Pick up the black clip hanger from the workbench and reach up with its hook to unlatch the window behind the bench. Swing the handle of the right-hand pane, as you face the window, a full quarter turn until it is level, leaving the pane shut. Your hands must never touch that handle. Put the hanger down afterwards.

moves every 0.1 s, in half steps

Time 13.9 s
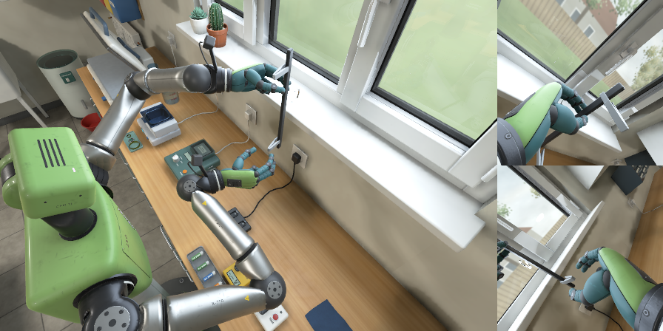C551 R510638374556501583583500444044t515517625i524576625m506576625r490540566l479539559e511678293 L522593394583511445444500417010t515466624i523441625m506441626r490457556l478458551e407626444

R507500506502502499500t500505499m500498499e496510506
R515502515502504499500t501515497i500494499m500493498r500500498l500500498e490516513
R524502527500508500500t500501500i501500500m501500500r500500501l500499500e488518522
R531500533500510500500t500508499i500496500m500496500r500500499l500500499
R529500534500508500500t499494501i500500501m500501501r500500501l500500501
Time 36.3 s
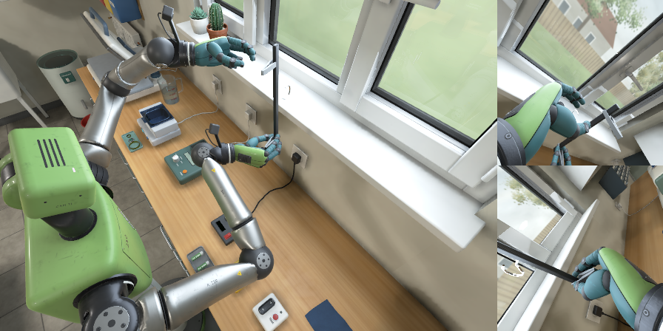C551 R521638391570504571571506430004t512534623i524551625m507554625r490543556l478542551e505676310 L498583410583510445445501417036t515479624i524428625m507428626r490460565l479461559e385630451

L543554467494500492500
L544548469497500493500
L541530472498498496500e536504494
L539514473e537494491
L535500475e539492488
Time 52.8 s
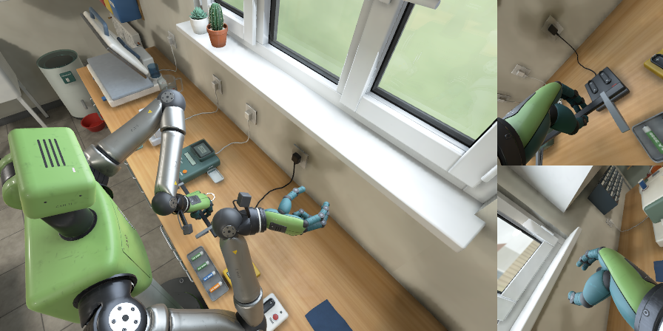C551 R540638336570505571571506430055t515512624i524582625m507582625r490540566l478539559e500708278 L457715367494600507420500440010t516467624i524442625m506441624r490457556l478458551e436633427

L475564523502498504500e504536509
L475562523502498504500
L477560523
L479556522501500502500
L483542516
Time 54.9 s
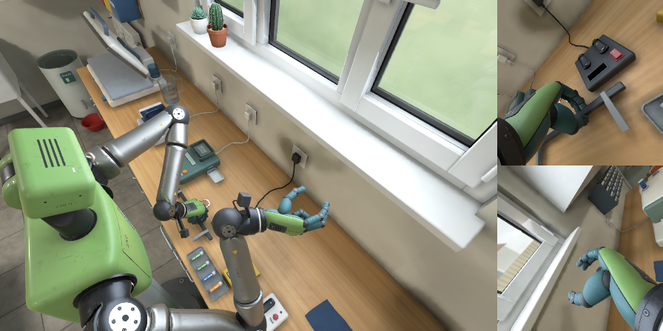C551 R540638336570505571571506430055t515512624i524582625m507582625r490540566l478539559e500708278 L450740375494600507419500441010t516467624i524442625m506441624r490457556l478458551e436651431

L500506500
L500506500
L500506500
L500500500
Lt503477491i497511496
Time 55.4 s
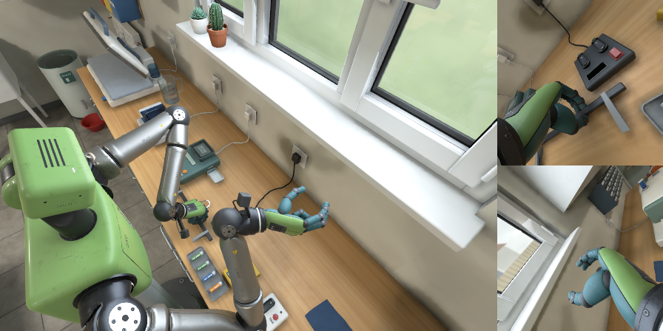C551 R540638336570505571571506430055t515512624i524582625m507582625r490540566l478539559e500708278 L450741375495600507419500441010t516467624i524442625m506441623r490457556l478458551e436652431

Li497513495
hold
hold
hold
Lt501487496i498507498m500506498
Lt500499500i500501500m500501500
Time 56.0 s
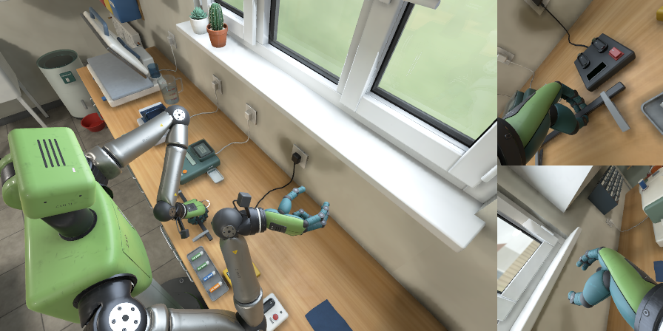C551 R540638336570505571571506430055t515512624i524582625m507582625r490540566l478539559e500708278 L450740375494600507419500441011t516467624i524442625m506441624r490457556l478458551e436652431

Lt500501500i500499500m500499500
Lt500501500i500498500m500498500
Lt500501500i500497500m500498500
Lt500501500i500497500m500497500
Lt500507499i500489500m500491500r500501502l500501501
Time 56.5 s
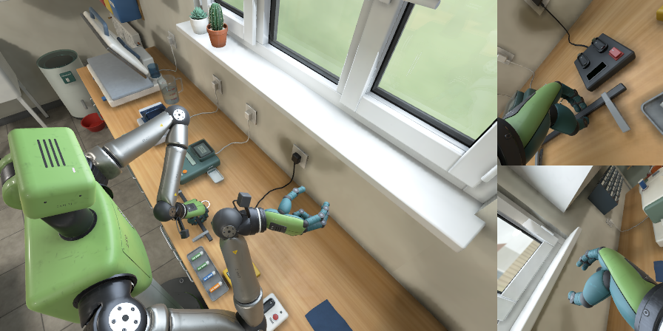C551 R540638336570505571571506430055t515512624i524582625m507582625r490540566l478539559e500708278 L450740375494600507419500441016t515470625i524439625m506439624r490457556l478458551e436652431

Lt500508500i500486500m500491501r500502506l501502505
Lt500506500i500487500r500501504l501501503
Li500491500m500497501r500503504l501501505
Lr500502504l501501504
hold
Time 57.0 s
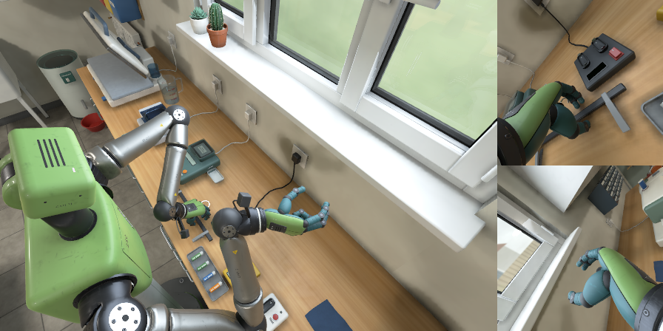C551 R540638336570505571571506430055t515512624i524582625m507582625r490540566l478539559e500708278 L450740375494600507419500441035t515477624i524424625m507429625r490460561l479460556e436652431

L500496500i500500501l500501502
L503486497i500501500r500500502l500500502
L507474491i500504500
L509462485503498501500i500505500
L514452486r500499501
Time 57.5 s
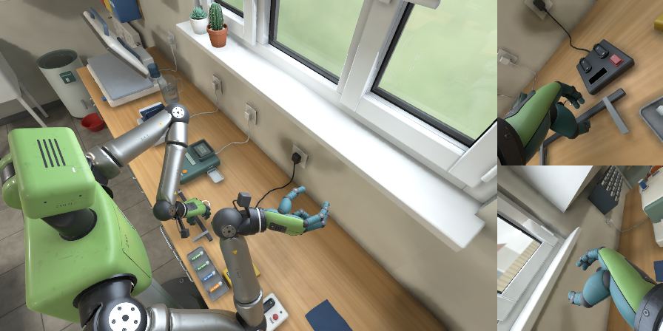C551 R540638336570505571571506430055t515512624i524582625m507582625r490540566l478539559e500708278 L451736374494600507420500441035t515478624i524426625m507429625r490460565l479461560e437649430

L517446489502498504500e500454494
L520438496e487444501
L527426502498500501500e472438511
L530420509497502499500e458436519
L534414514498502496500e450434521
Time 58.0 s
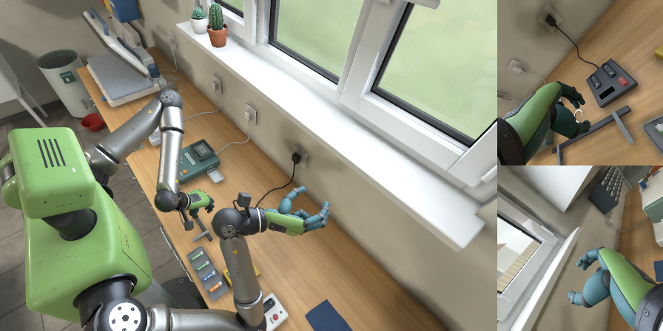C551 R540638336570505571571506430055t515512624i524582625m507582625r490540566l478539559e500708278 L457717373493599508420499440034t515478624i523429625m507429625r490460566l479461560e431634431

L535414516
L535416516499500498500
L529430514
L519452509
L510472504
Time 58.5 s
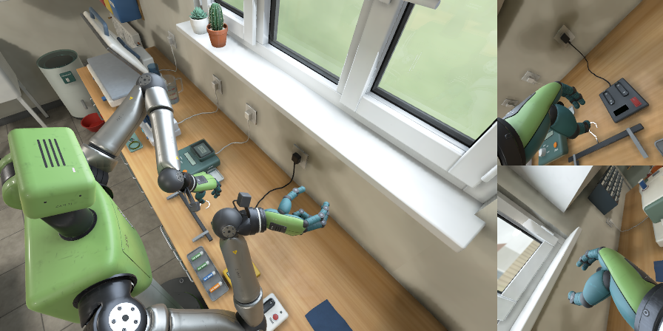C551 R540638336570505571571506430055t515512624i524582625m507582625r490540566l478539559e500708278 L465697377494600507420500441034t515478624i523429625m507429625r490460566l479461560e420622435

L505488502
hold
hold
hold
hold
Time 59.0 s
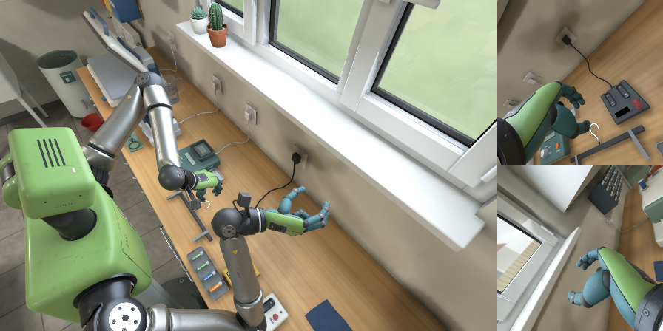C551 R540638336570505571571506430055t515512624i524582625m507582625r490540566l478539559e500708278 L465695377494600507420500441034t515478624i523429625m507429625r490460566l479461560e420621435

hold
hold
hold
hold
hold
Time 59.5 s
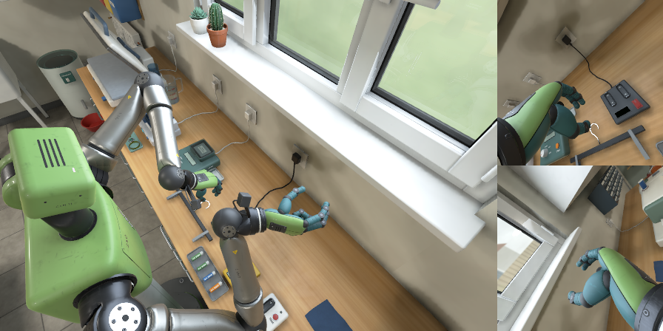C551 R540638336570505571571506430055t515512624i524582625m507582625r490540566l478539559e500708278 L465695377494600507420500441034t515478624i523429625m507429625r490460566l479461560e420621435

done
